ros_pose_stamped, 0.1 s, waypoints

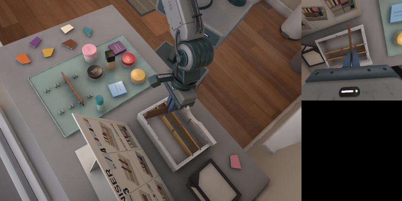R 582 231 120, 15 6 -99, -49 -86 -13, 4. Camera 904 291 721, -44 -18 -88, -60 78 14
pose: {position: {x: 0.5816, y: 0.2313, z: 0.1201}, orientation: {x: -0.963, y: 0.258, z: -0.063, w: 0.049}}
gripper: {position: 0.0043}

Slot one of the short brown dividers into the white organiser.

pose: {position: {x: 0.5883, y: 0.2792, z: 0.1239}, orientation: {x: -0.985, y: 0.172, z: -0.014, w: 0.008}}
gripper: {position: 0.0000}
